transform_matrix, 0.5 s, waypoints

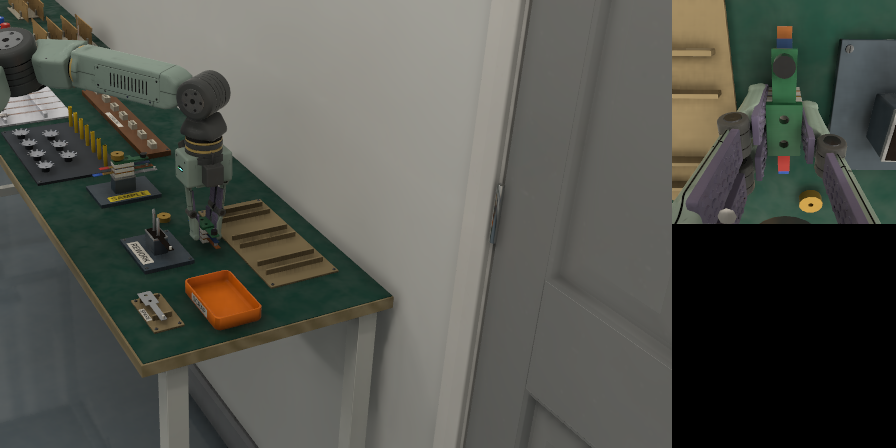R 729 -96 37, 0 0 -100, -100 8 0, 22. Camera -10 -1458 867, 53 71 -47, 82 -58 6
matrix: -0.078 -0.997 -0.001 0.729 -0.997 0.078 0.000 -0.096 0.000 0.001 -1.000 0.037; gripper: 0.022

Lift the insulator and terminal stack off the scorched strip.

matrix: -0.078 -0.997 0.002 0.730 -0.997 0.078 -0.001 -0.096 0.001 -0.002 -1.000 0.021; gripper: 0.014
